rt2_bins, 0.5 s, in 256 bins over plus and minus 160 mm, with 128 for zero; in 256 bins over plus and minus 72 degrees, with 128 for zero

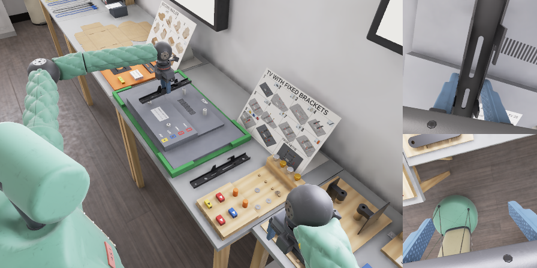R 519 -293 290, 0 0 -100, 0 -100 0, 110. L 699 702 108, 0 0 -100, 9 -100 0, 34. Camera 161 -462 1019, 39 61 -69, 84 -54 0

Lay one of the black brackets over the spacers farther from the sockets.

0 128 128 128 128 128 128 0 117 133 121 128 128 120 204
